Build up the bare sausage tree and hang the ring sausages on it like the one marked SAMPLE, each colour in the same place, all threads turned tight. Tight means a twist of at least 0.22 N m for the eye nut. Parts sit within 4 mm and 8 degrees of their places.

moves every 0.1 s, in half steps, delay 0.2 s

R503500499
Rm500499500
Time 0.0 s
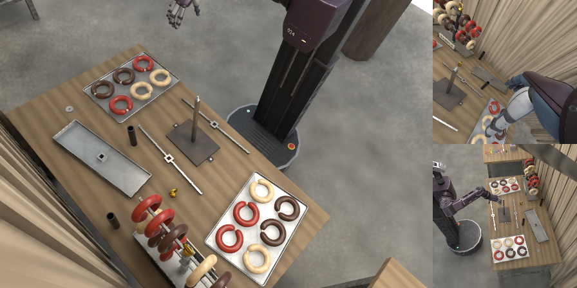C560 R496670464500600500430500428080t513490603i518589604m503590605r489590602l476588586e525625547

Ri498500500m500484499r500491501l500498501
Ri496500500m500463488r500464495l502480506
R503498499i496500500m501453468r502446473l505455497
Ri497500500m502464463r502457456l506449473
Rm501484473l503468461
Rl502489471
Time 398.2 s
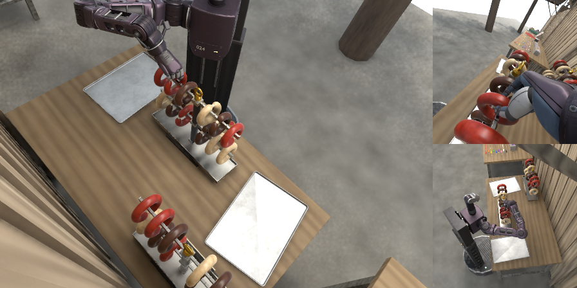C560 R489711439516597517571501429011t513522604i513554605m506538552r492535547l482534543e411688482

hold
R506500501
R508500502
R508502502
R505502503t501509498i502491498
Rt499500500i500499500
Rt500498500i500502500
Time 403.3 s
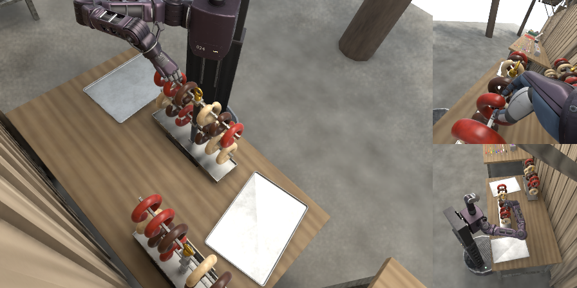C560 R488711438524594522571499429022t513515604i513563606m506537562r491534555l482533550e410688484

hold
Rt500505500i500494500
hold
Ri500494500
Rt500504500i500494500
Rt500504500i500499499
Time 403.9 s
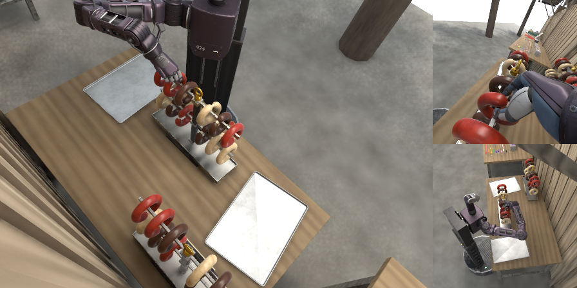C560 R488712438524594522571499429016t513519604i513559606m506537562r491534555l482533550e410689484

Rt500501500
Rt500506499i501491498r500500499
Rt501513497i502483496m500500497r500500497l500500498
Rt501519494i503478493
Rt502519494
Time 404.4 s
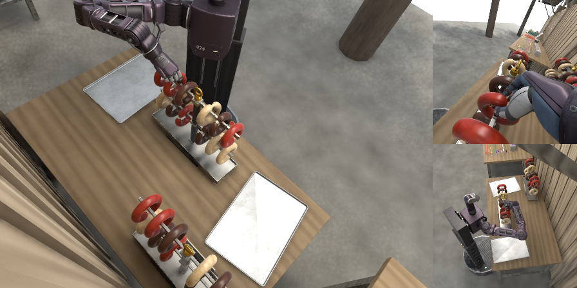C560 R488712438524594522571499429013t513521605i513557605m506537562r491534555l482533550e410688484

Rt502520493m500500497r500500498l501500498
R502496501r500500498
Rt502519494m500500497r500500498l501501498
hold
Rm500500497r500500498l500500498
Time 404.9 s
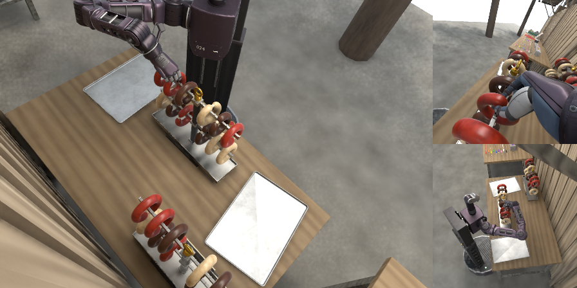C560 R488711438524594522571499429010t513523604i513554605m506537558r492534552l482533547e410688484

hold
hold
R504498500m500501498r500501498l500501498
R506498501
R510500503
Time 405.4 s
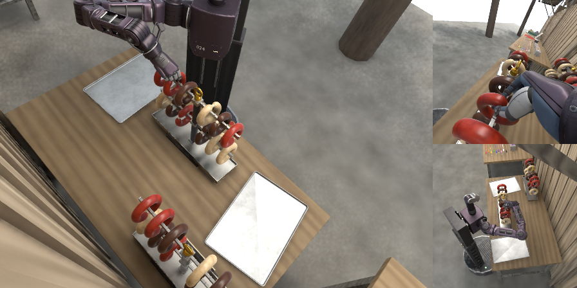C560 R488711438524594522571499429010t513523604i513554605m506537554r492534549l482534544e410688484

R509500505500502500500
R507502504
Rt501514496i502486496r500501500
R504502500t501505499i501495499
R504500500t500499500i500501500r500499500
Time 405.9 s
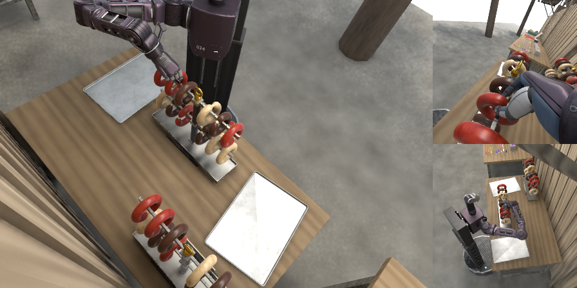C560 R489711439524594522570499429010t513523604i513554605m506538552r492535548l482535543e410688484

Rt500497500i500503500r500499500
Rt500495500i500504500
Rt500493500i500508500m500499504r500500503l500500502
Rt500495500m500500505l500499502
Rt500498500i500504500m499500506r500501504l500498505
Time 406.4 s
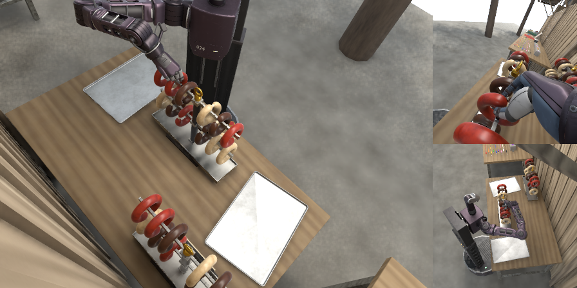C560 R490712439524594522570499429016t513519604i512557606m506538552r492534548l482535543e410688483

Rm499500505r500499504l500499503
Rt500501500m500500504r500499504
Rm500499503l501500501
Rm500500502r500500502l501500503
Rl501499502
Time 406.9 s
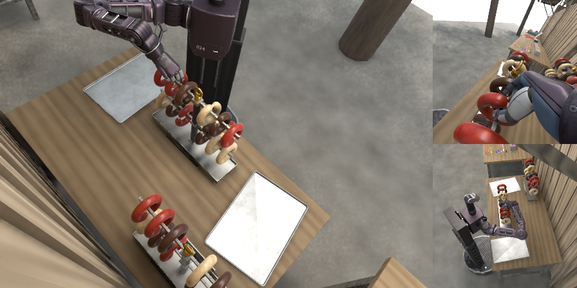C560 R490712439524594522570499429023t513515604i513564606m505537560r492534553l482533547e410688483

Rl500500502
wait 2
R502496501
R500492500
R497478496
R493464492
R489446487
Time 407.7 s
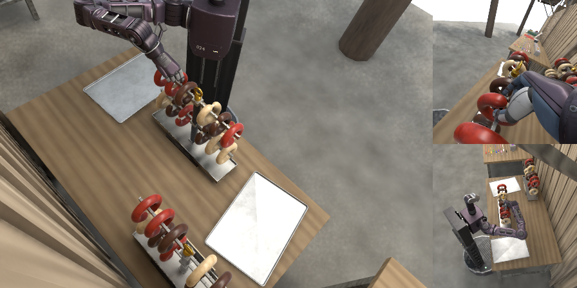C560 R489711439524594522570499429022t513515604i513564606m505537562r492534555l482533550e410688483

R483438485
R465438475499502493500e501484507
R446452465498504486500
R423500458498504481500
R411552459499502479500
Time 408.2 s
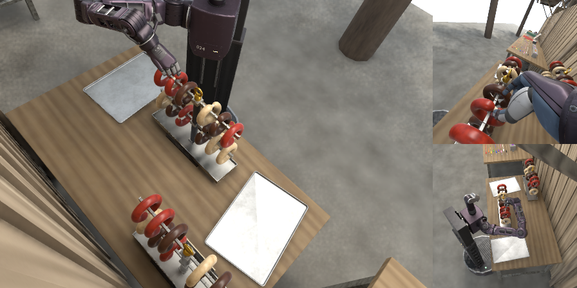C560 R485699435525594522570498429022t513515604i513564606m505537562r492534555l482533550e411684483

R410596465504502479500
R423616479506500480500
R446626499515498480500
R472626524523494478500e491546531
R505610547533492479500
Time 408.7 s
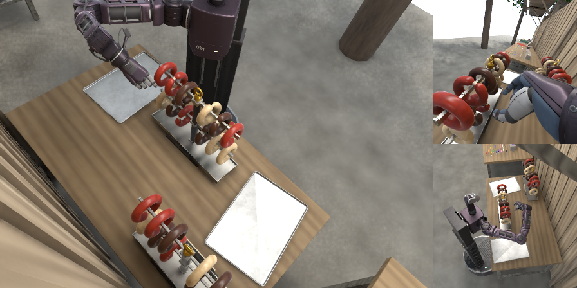C560 R466711427542588523567487427022t513515604i513564606m505537562r492534555l482533550e407696491

R530586560537490481500
R535554550531492489500
R526528529518496496500
R512508511509498500500
hold
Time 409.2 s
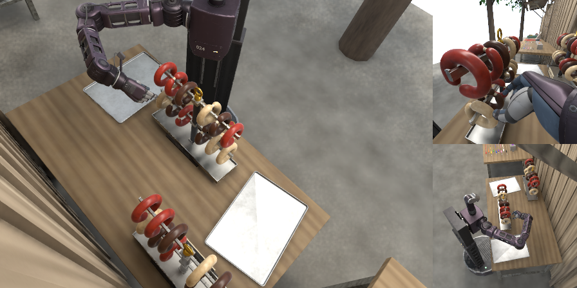C560 R467734437553572545570493429022t513515604i513564606m505537562r492534555l482533550e406705496

R502500501
hold
hold
R507504504
R513512509501500503500
R522522514500500504500
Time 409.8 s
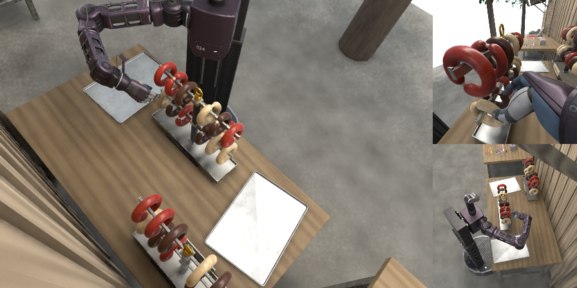C560 R468736439552570548570496429022t513515604i513564606m505537562r492534555l482533550e406705495

R527528518501500507500
R526530520
R524528519
R520526517
R519522516
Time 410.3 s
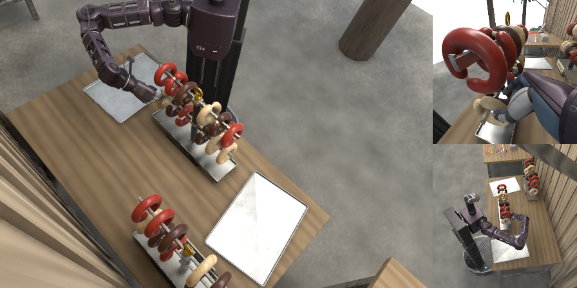C560 R473741442550572548570499429022t513515604i513564606m505537562r492534555l482533550e406706496

R516518513
R512512508
R506506505
hold
R502500501
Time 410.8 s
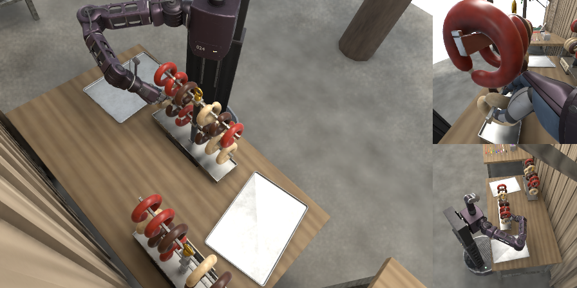C560 R476746445550572548570499429022t513515604i513564606m505537562r492534555l482533550e406708497

Rt500505500i500494500
hold
Ri500494500
Rt500504500i500494500
Ri500494500
Rt500499500i500497499
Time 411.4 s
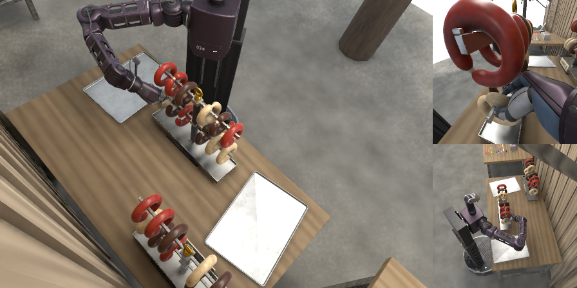C560 R476746445550572548570499429015t513520604i513558606m505537562r492534555l482533550e406708497

Rt500507498i501491497r500500499l500500499
Rt501515496i502485495m500500497r500500498l500500498
Rt502521494i503482494r500500497
R502498501l501500498
R502496501i503482494m500500497r500500498l501500498
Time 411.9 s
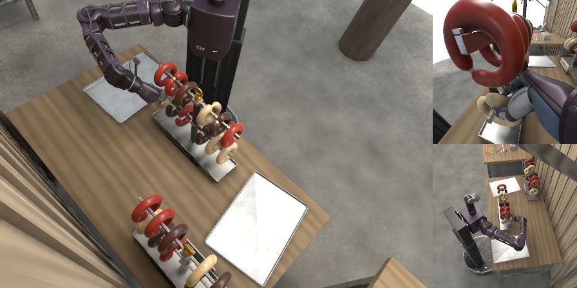C560 R476746445550572548570499429013t513520604i513554605m505537562r492534555l482533550e406708497

Rr500500498
Rm500500497r500500498l500500498
R503498499
Rm500500498r500500498l500500498
hold
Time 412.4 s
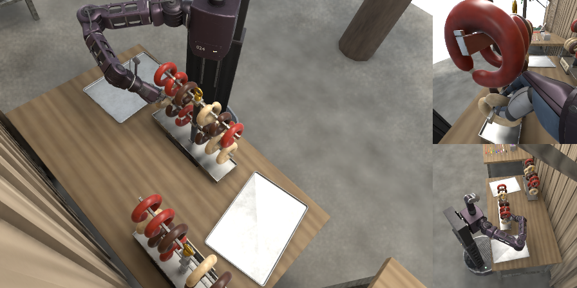C560 R476746445550572548570499429010t513522604i513553605m505537557r492533551l483533547e406708497

Rm500500498r500501498l500501498
hold
hold
R502500501m500501498r499501499l500501499
R501500503
R501502503502498501500
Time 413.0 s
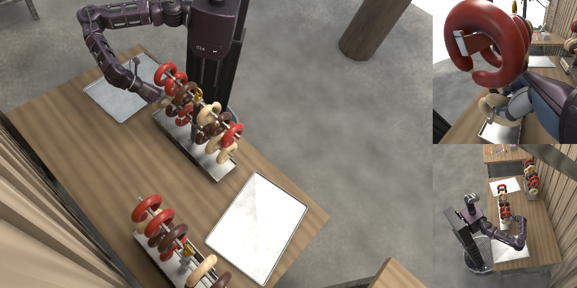C560 R476746445550572548570499429010t513522604i513553605m505537554r492534548l482534544e406708497

Rt501514496i502486495
Rt501505499i501495499
R500500500t500499500i500501500m500500501
Rt500497500i500503500
Rt500495500i500505500
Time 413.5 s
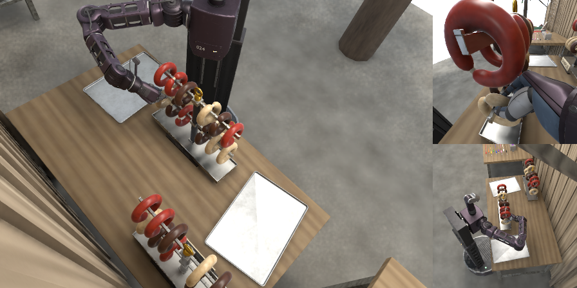C560 R476746446549572549571499430012t513521604i513554605m505538552r491535548l482535543e406708497

Rt500493500i500509500m500500502r500500503l500499503
Rt500496500i500507500m500498506r500499503
Ri500503500m500498506r500499506l500500504
Rm500499506l500500503
Rt500501500m500500504r500500504
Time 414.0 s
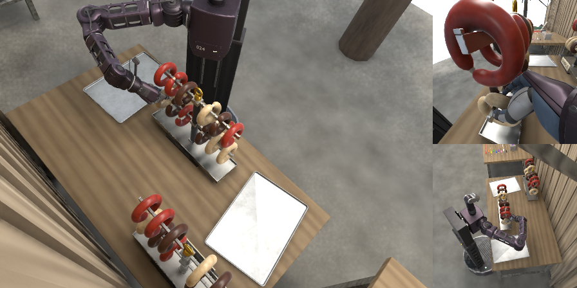C560 R476746446549572549571499430023t513515604i513564606m505537557r491534550l482534546e406708497

hold
Rl500500501
Rr500500501
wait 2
R501496498
R496490494
R489480487
R481470481
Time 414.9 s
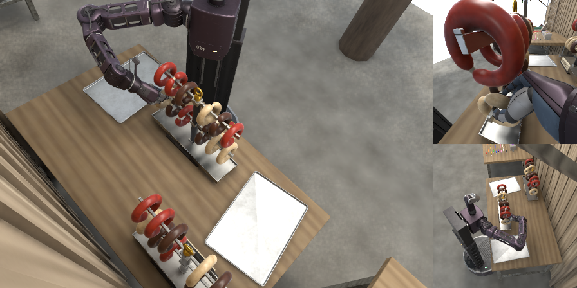C560 R476746446549572549571499430021t513516604i513563606m505536562r491534556l481534549e406708497

R475460474
R468456466
R461456458
R451466450e507486470
R444480442
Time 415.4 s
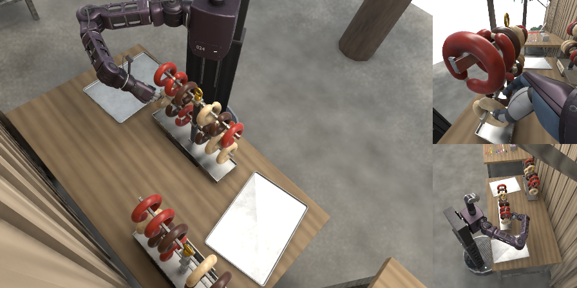C560 R470739440549572549571499430021t513516604i513563606m505536562r491534556l481534549e406706495

R443492441
R446496443
R458498456
R475498474
R490500488
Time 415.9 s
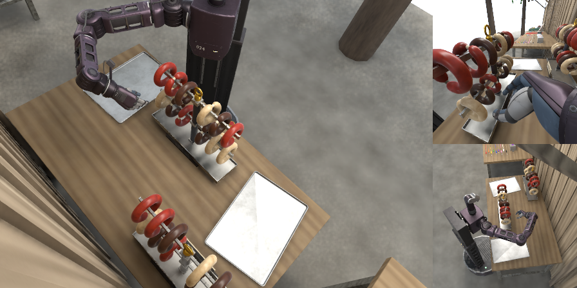C560 R457734427550571549571499430021t513516604i513563606m505536562r491534556l481534549e409705486

hold
hold
hold
R501498503499504502500t500496500i500504500
R501498503498510504500
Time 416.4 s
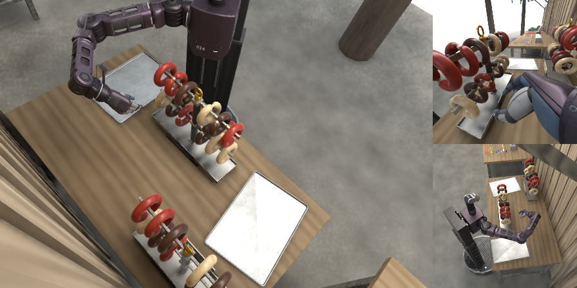C560 R454734423549572549571499430021t513516604i513563606m505536562r491534556l481534549e410705483

R501500507495524511500
R500502509494540517500
R497506514493554519500
R497508519492562516500
R495512522491564509500
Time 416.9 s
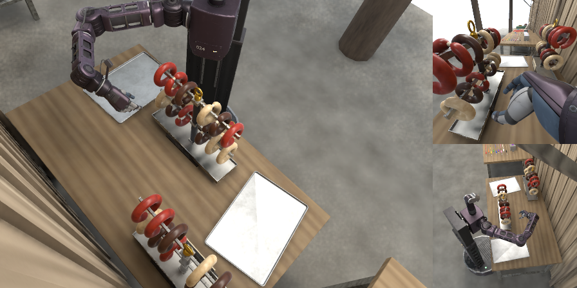C560 R453735424552577538557502418027t512512604i513567606m505536562r491534556l481534549e407704490

R494514524489566503500
R493518530487564498500
R495520536487562495500
R498520539486554493500
R500520540487546491500
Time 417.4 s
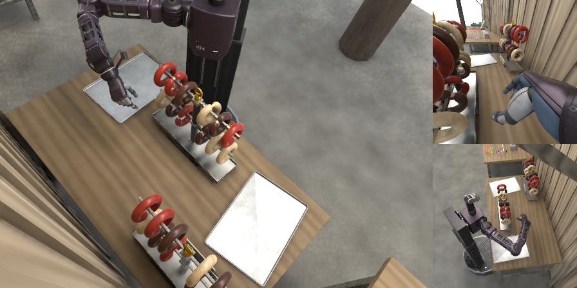C560 R452739429558581502508497400027t512512604i513567606m505536562r491534556l481534549e404701512

R501518541488538489500
R502518544488532489500
R505516552488526485500
R507516560486522479500
R514518577486514470500
